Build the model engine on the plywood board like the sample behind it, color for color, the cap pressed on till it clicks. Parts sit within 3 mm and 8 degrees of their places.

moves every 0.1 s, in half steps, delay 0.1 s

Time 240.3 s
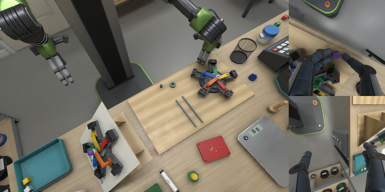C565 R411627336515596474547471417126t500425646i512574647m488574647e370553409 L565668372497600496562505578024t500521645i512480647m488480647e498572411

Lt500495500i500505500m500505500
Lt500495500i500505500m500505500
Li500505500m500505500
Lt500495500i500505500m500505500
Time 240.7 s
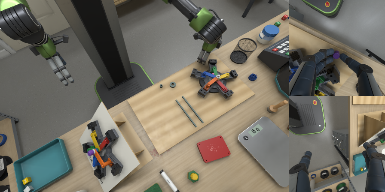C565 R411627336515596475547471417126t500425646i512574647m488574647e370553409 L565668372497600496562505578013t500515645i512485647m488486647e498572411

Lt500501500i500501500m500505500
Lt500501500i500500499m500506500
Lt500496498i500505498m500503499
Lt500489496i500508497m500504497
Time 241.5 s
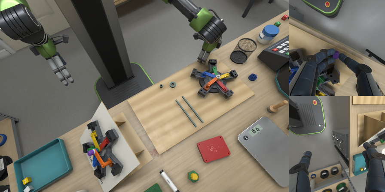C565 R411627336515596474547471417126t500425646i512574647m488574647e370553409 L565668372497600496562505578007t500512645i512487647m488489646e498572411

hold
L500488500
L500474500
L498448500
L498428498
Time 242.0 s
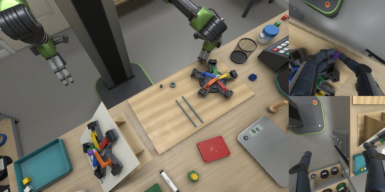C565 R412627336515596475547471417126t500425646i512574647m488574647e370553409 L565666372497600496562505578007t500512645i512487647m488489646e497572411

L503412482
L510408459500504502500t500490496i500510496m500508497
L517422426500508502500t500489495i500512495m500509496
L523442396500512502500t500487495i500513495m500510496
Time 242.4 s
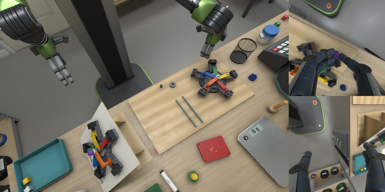C565 R411627336515596474547471417126t500425646i512574647m488574647e370553409 L566654370497600496562505578007t500512645i512487647m488489646e495572413

L528458379500512502500
L530468373500512502500
L526484387498512502500
L522502406498510502500
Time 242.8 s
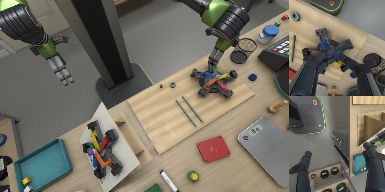C565 R412627336515596474547471417126t500425646i512574647m488574647e370553409 L570645352496600496567506574007t500512645i512487647m488490646e503571404

L513516439
L507522469
L501518490
hold
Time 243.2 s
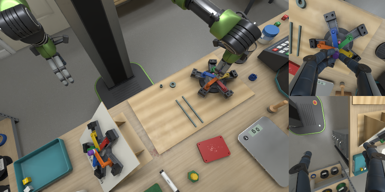C565 R412627335515596475547471417126t500425646i512574647m488574647e370553409 L573647339495600496570506571007t500512645i512487647m488490646e510569394

hold
L498500502
hold
hold
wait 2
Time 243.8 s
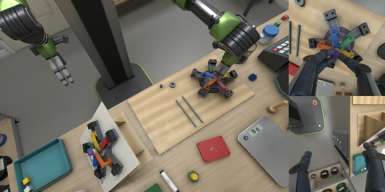C565 R412627336515596475547471417126t500425646i512574647m488574647e370553409 L573648339495600495570507571007t500512645i512487647m488490646e511568393

hold
L500502502502500498500
L500504502
L500508500503500496500
L500510500
L500514500
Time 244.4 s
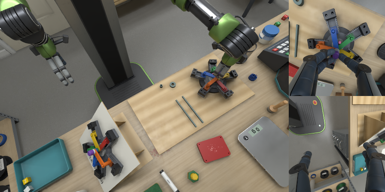C565 R412627336515596475547471417126t500425646i512574647m488574647e370553409 L573649339496600497570505571007t500512645i512487647m488490646e511568393

L498514502
L498510502
hold
hold
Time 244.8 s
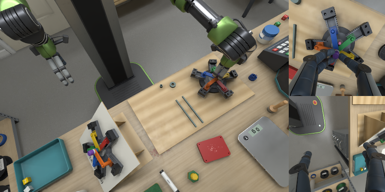C565 R412627336515596475547471417126t500425646i512574647m488574647e370553409 L573651339497600497570505571007t500512645i512487647m488490646e511568392

hold
L500502502
L500506502
L500510502
L498512502
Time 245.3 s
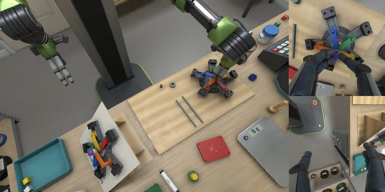C565 R411627336515596475547471417126t500425646i512574647m488574647e370553409 L573652339497600497570505571007t500512645i512487647m488490646e511568392

L498516502
L498518502
hold
hold
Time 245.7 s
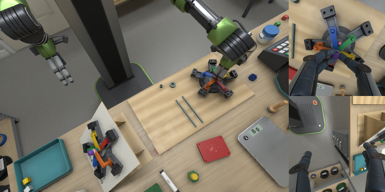C565 R411627336515596474547471417126t500425646i512574647m488574647e370553409 L573652339497600496570505571006t500512645i512488646m488490646e512568392

hold
L498506502
L498500502t500491496i500509497m500506498
Lt500497499i500503499m500502499
L498500502t500501500i500499500m500499500
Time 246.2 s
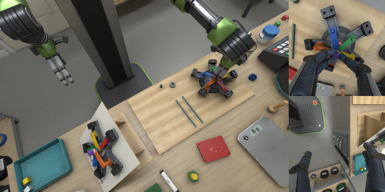C565 R411627336515596474547471417126t500425646i512574647m488574647e370554409 L573652339497600496570505571007t500512645i512488646m488490646e512568392

Lt500502500i500498500m500498500
Lt500503500i500497500m500497500
hold
Li500498500
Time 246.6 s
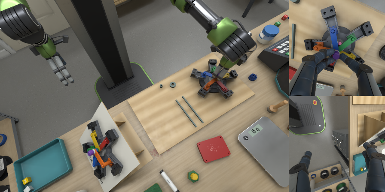C565 R411627336515596475547471417126t500425646i512574647m488574647e370554409 L573653339497600497570505571012t500515645i512485647m488488646e511568392

hold
Lm500498500
Lt500501500m500498500
Lm500497501
hold
Lt500501500
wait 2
L500490502t500509500i500492500m500491500
L500478502t500517500i500483500m500483500
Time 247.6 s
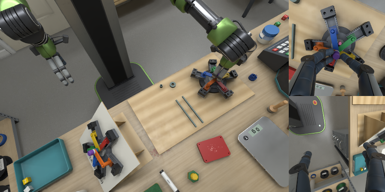C565 R412627336515596475547471417126t500425646i512574647m488574647e370553409 L573653339497600497570505571017t500518645i512484647m488484647e511568392

L500456502t500524500i500476500m500476500
L495436505t500520500i500479500m500479500
L486418514i500487500
L474410525
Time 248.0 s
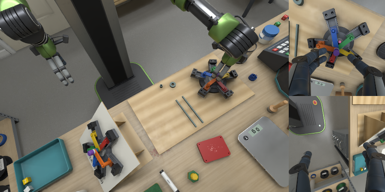C565 R412627336515596475547471417126t500425646i512574647m488574647e370553409 L573647339497600497570505571059t500539646i512463647m488463647e510568394

L467412532
L463422535
L469442530
L477460521
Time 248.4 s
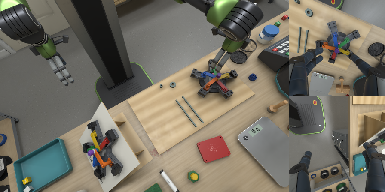C565 R411627336515596475547471417126t500425646i512574647m488574647e370554409 L569633343497600496570505571070t500544645i512458647m488457647e505571400

L488478512
hold
hold
hold
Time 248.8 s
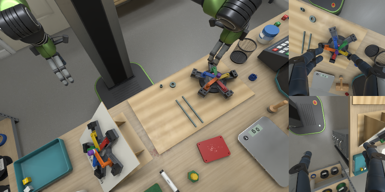C565 R411627336515596475547471417126t500425646i512574647m488574647e370553409 L566628346497600497570505571070t500544645i512458647m488457647e502571403

hold
hold
hold
hold
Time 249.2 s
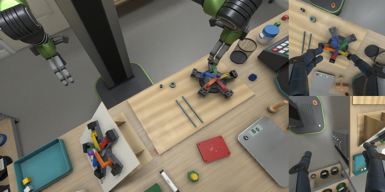C565 R411627336515596475547471417126t500425646i512574647m488574647e370553409 L566628346497600497570505571070t500544645i512458647m488457647e502571403

hold
hold
hold
hold
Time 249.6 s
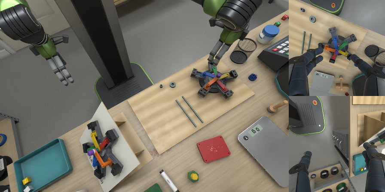C565 R411627336515596475547471417126t500425646i512574647m488574647e370553409 L566628346497600497570505571070t500544645i512458647m488457647e502571403

done
